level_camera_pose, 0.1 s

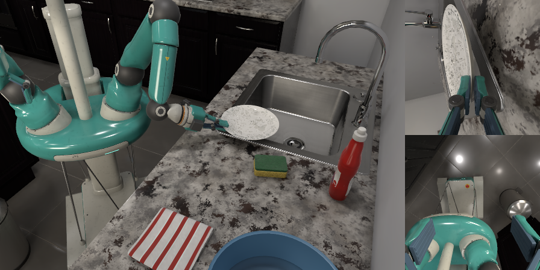R -475 425 649, 0 100 0, -94 0 -33, 96. L 72 645 865, 89 41 20, -40 91 -8, 4. Camera 689, 0 62 78, 100 0 0
R381606412500600500406500467096 L518661466589541520460591492004

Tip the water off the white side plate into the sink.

L528661472587539529463592488000
